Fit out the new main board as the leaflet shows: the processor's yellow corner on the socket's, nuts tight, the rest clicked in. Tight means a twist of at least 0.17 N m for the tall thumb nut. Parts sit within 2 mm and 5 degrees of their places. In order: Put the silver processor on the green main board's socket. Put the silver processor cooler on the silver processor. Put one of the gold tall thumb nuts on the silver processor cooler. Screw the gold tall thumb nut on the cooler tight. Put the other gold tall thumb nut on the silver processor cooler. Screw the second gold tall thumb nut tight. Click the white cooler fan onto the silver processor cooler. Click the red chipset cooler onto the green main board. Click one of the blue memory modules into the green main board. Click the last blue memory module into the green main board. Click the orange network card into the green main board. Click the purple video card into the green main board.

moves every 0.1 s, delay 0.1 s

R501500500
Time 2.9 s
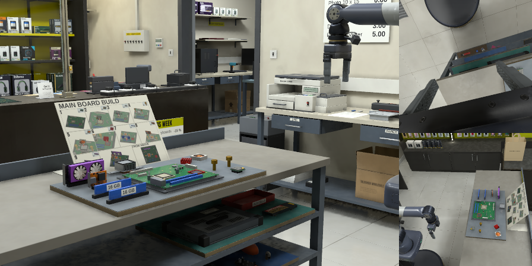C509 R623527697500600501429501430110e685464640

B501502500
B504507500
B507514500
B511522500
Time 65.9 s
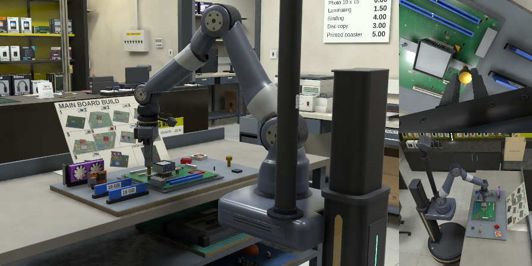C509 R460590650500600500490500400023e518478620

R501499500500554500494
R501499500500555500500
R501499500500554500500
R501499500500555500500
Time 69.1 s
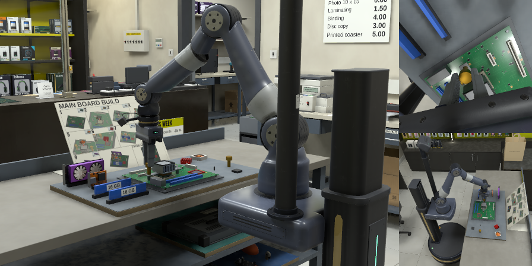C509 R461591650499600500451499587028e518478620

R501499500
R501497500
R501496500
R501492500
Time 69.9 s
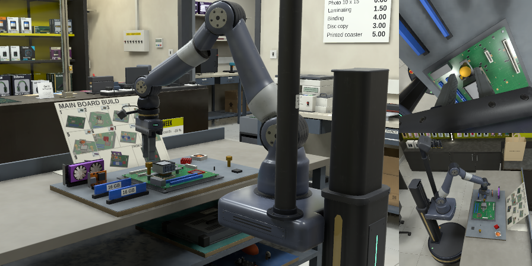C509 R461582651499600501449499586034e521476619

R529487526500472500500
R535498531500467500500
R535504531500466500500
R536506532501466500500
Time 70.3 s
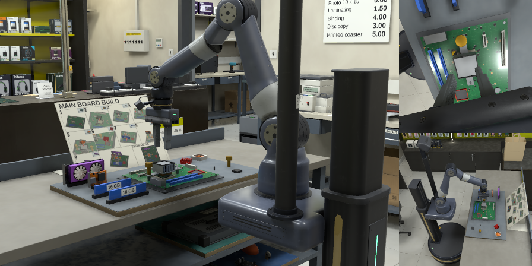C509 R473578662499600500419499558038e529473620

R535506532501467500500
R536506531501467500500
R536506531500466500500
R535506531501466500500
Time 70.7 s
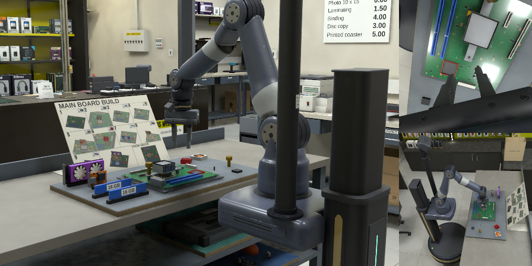C509 R488581676499600500401499512038e534472625

R535507532501466500500
R535506531501466499500
R535506531501466499500
R535506531501466500500
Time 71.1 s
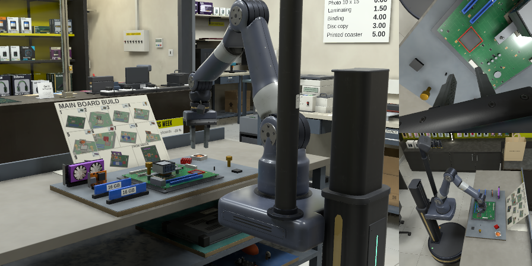C509 R503584690499600500408499461038e539474632

R535506531501467500500
R535507532501466499500
R535507531501466499500
R532509528500469500500
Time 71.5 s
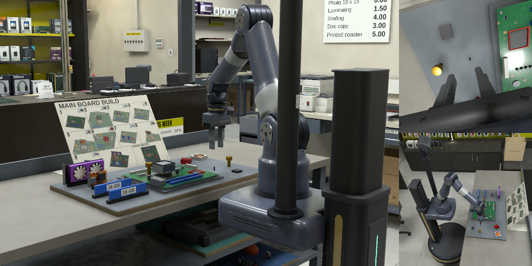C509 R519587704499600501439500421038e543477641

R528510524500473500500
R518511515501480499500
R509510507501487499500
R503505502501494500500
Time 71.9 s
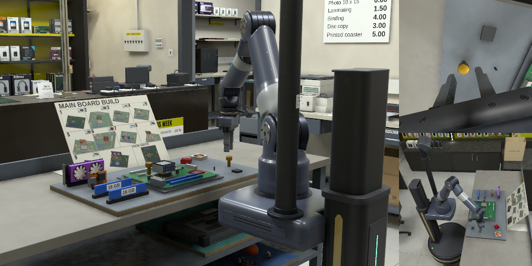C509 R529592713500600500471500404038e547481649

R501501501
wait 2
R500499499
hold
R499498498
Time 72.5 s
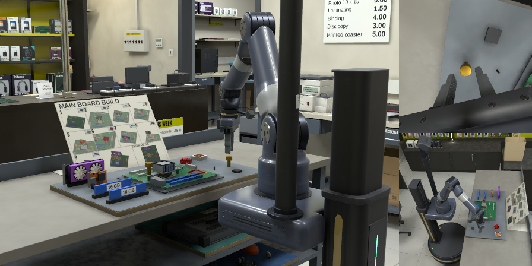C509 R529593713499600501474501403038e547482650

hold
hold
hold
R501503500
R501508500500500499500
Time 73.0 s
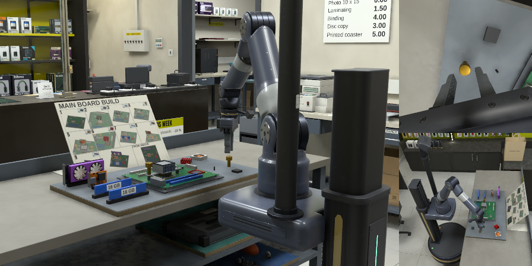C509 R529592713499600501474501403038e547482649

R501513500
R501516500
R501514500499500500500
R501509499
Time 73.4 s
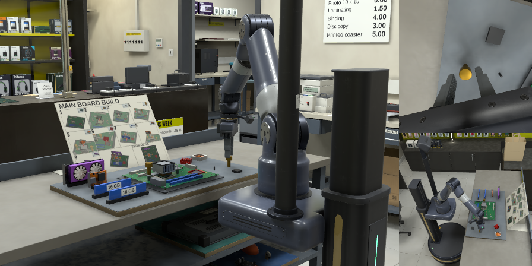C509 R529598713500600501474501403038e546484652

hold
R500501499
hold
R500499500501500500481
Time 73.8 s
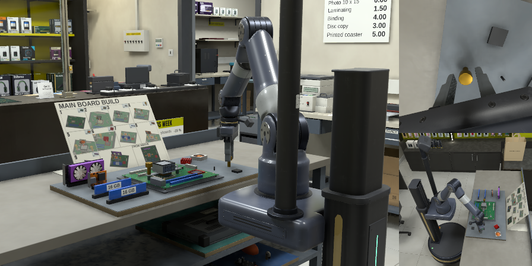C509 R529600713500600500474500403038e546485654

R501499500
hold
hold
hold
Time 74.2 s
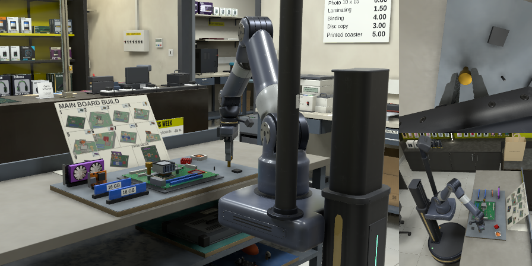C509 R529600714501600501474501403023e546485653

hold
R500500499500500500494
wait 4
R500494499
R500486499
R500473500
R499465498500497500500
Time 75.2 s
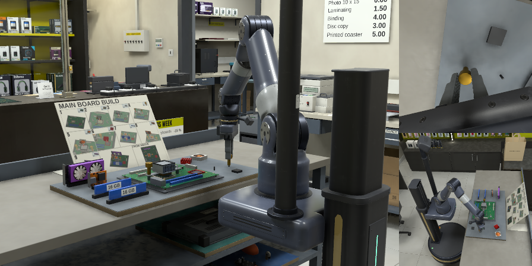C509 R529597713501600501474501403023e546484652

R490467491500481500500
R479474482500465500500
R472484475500457500500
R469492472500455500500
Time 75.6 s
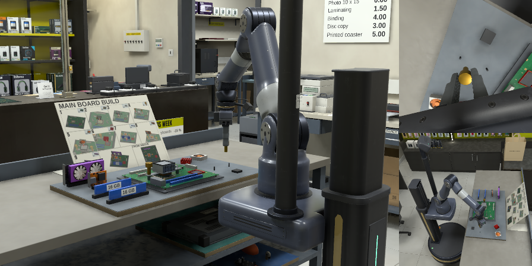C509 R524584709501600501501501400023e546478643

R468495471500454500500
R468497471499455500500
R468497471499455501500
R468497471500455501500
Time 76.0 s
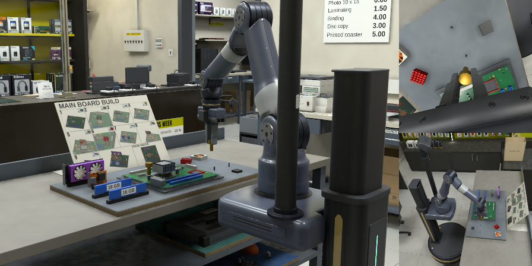C509 R509582695501600501571500429023e541474634

R468497470500454500500
R468497470500454500500
R467498471499455500500
R469500472499456500500
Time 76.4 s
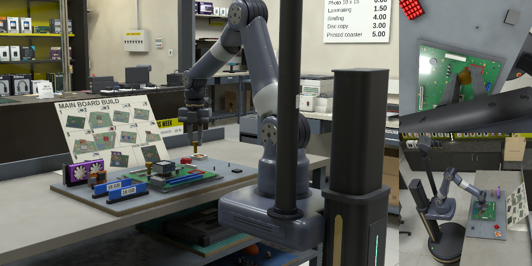C509 R496581684501600501599500483023e537473629

R473506475499459501500
R478511480499464501500
R487514488500476500500
R497512496500490500500
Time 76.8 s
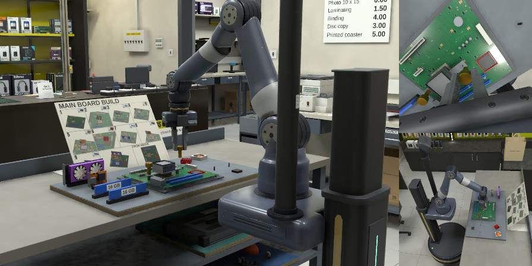C509 R484583673501600500590499544023e531474627

R501507499500497501500
hold
hold
hold
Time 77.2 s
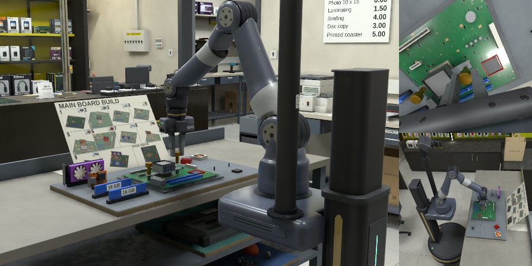C509 R482587672500600500585500552023e530475627

hold
hold
R501499501
R502499501
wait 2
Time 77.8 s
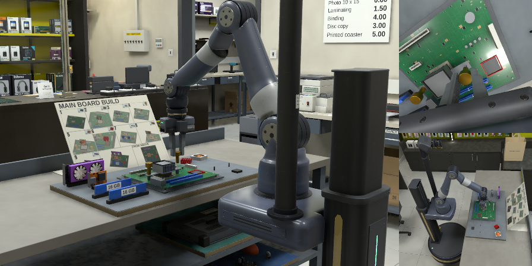C509 R483587672500600500585500552023e530475628

hold
R500500500
hold
R500502499
R501503499
R501504500
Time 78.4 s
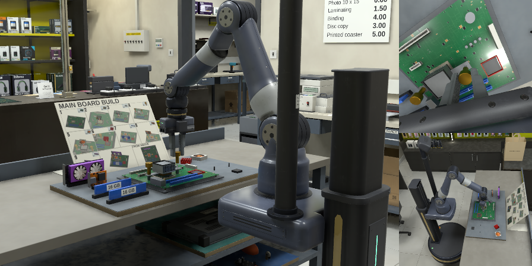C509 R482587672500600500585500552023e529475628

R501505500
R501505500
R501505499
R501505499
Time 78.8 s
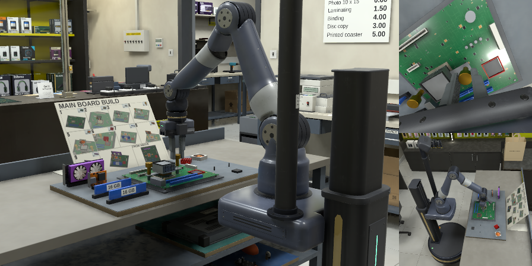C509 R482590672500600500585500552023e528476629

R501505500
R501499500
hold
hold
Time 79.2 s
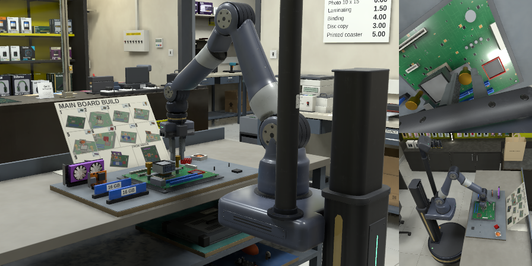C509 R483591672500600500585500552023e528476629

hold
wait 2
R501499500500523500500
R501499500500546499500
R501499500500555499500
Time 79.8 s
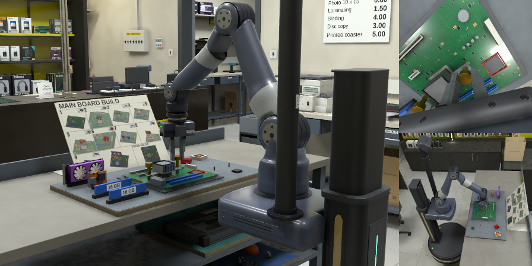C509 R482591672500600500595500531023e528476629

R501499500500555500500
R501499500500554500500
R501499500500555499500
R501499500500555499500
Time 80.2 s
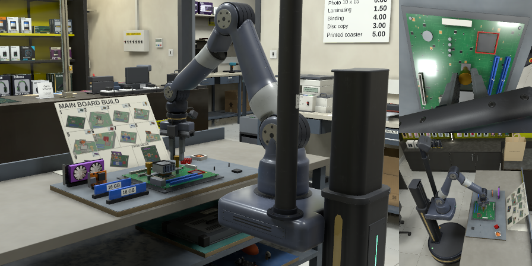C509 R482591672500600500587500450023e528476629

R501499500500554500500
R501499500500555499500
R501499500500555499500
R501499500500555500500
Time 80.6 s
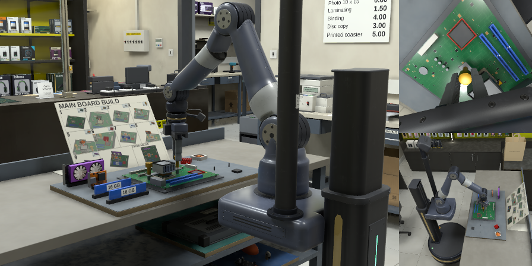C509 R482591672500600500522500402023e528476629

R501499500500555500500
R501499500500554500500
R501499499500554500500
R501499499500555500500
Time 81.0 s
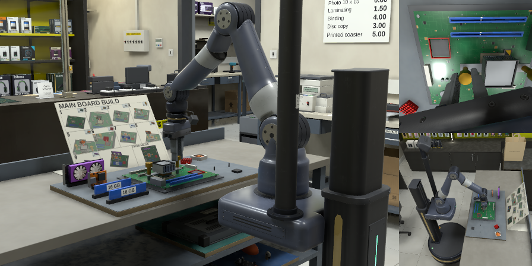C509 R482591672500600500443500418023e528476629

R501499499500554500500
R501499499500555499500
R501499499500555499500
R501499499500556500500
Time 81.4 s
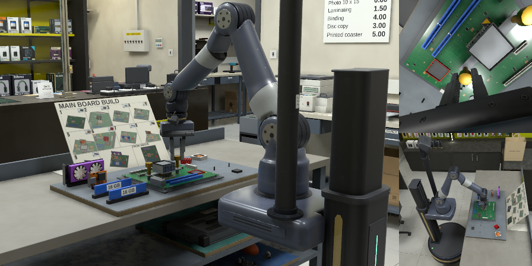C509 R482591672500600500401500487023e528476629

R501499499500554500500
R501499499500554499500
R501499499500555499500
R501499499500554500500
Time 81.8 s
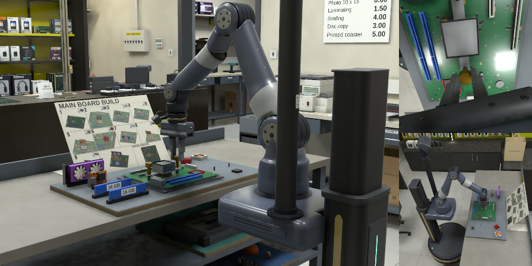C509 R483591672500600500423500564023e528476629

R501499499500555500500
R501499499500555499500
R501499499500556500500
R501499500500555500500
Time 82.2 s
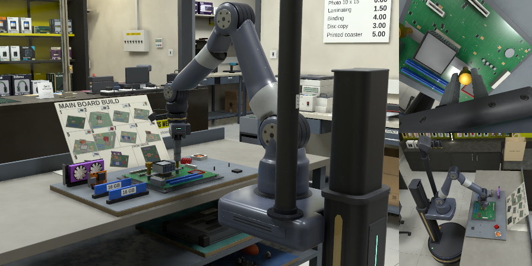C509 R483591672500600500496500600023e528476629

R501499500500550500500
R501499500500531500500
R501499500500511500500
hold
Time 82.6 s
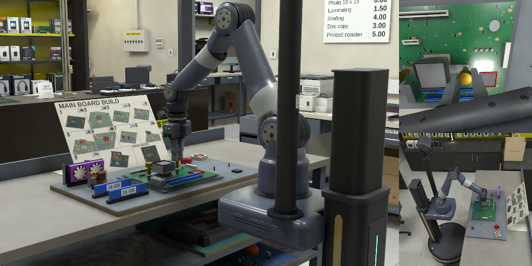C509 R483591672500600500552500585023e528476629

hold
R501499500500478500510
R501499500500457500508
R501499500500449500500
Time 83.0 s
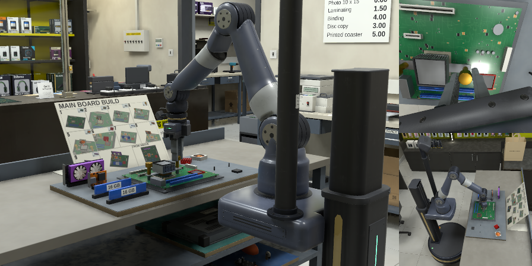C509 R483591672500600500532500595030e528476629

R500499499500449500500
R500499499500448500500
R501499500500448500500
R501500500500448500500
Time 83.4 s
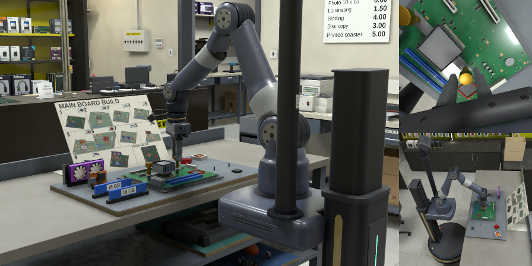C509 R482591672501600501456500590031e528476629

R501500500499448500500
R501500500499448500500
R501499500500448501500
R501499499500449501500
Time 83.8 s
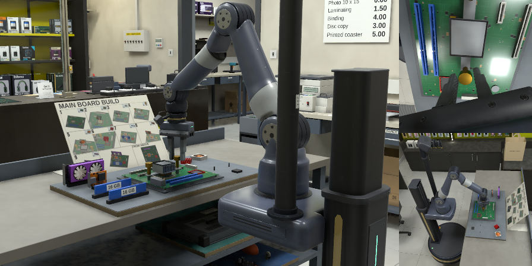C509 R482591672500600500403500523031e528476629

R501499500500449500500
R501500500500449500500
R501500500500448500500
R501499500500448500500
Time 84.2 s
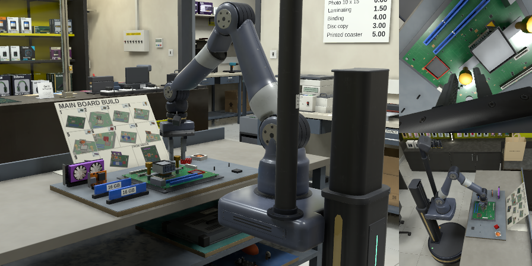C509 R483591672500600500410500457031e528476629

R500499500500448500500
R500500499500449500500
R501500499500448500500
R501499500500449500500
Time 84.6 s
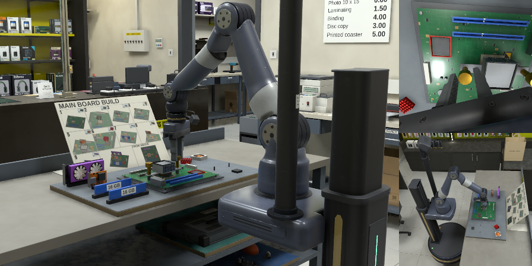C509 R482591672500600501467501406031e528476629

R501499500500449500500
R501500500500449500500
R501500500500449500500
R501499500499449500500
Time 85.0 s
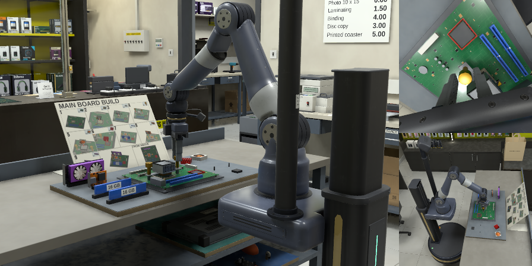C509 R482591672500600501543500410031e528476629

R501499500499448500500
R501500500500448500500
R501500500500448501500
R501499499500449501500
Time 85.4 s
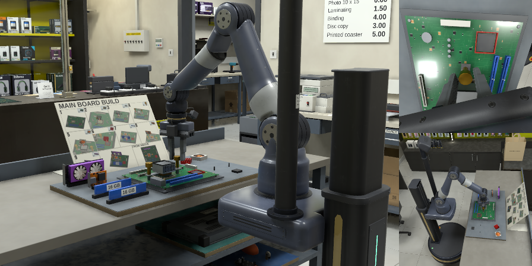C509 R483591672501600500594499466031e528476629

R501499500500448500500
R500499500500448500500
R500500500500453500488
R501499500500471500500
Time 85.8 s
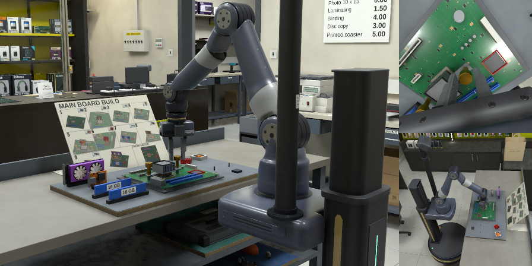C509 R482591672501600500591499542030e528476629

R501499499500496500500
R501499499500522500500
R501499499500542500500
R501499499500551500494
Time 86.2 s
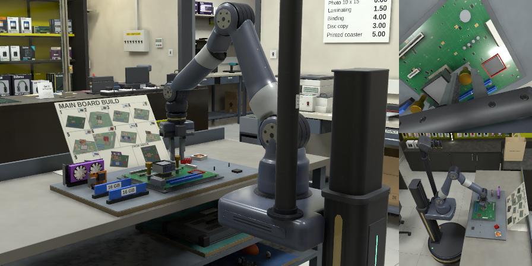C509 R482591672501600500594499535023e528476629

R501499499500551500500
R501499499500551500500
R501499499500551500500
R501499499500552500500
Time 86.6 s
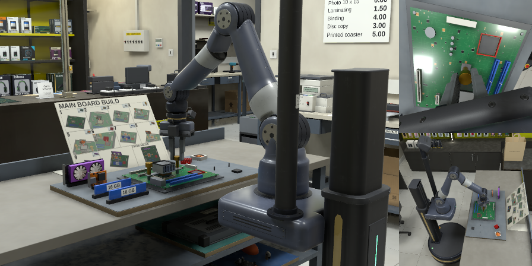C509 R482591672500600500591500459023e528476629

R501499500500551500500
R501499500500552500500
R501499499500551499500
R501499499500550499500
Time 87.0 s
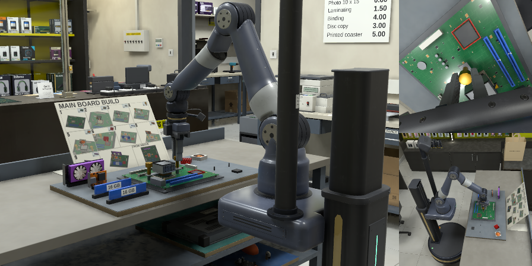C509 R483591672500600500536500407023e528476629

R501499499500551500500
R501499500500552500500
R501499500500552500500
R501499500500551500500
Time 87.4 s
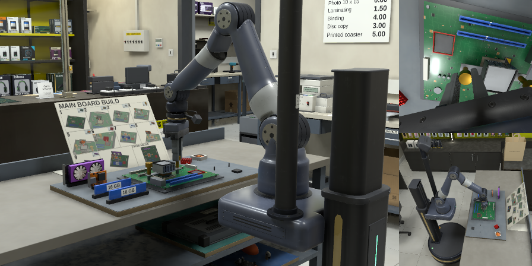C509 R483591672500600500460500408023e528476629

R501499500500551499500
R501499500500552499500
R501499500500552500500
R501499500501551500500
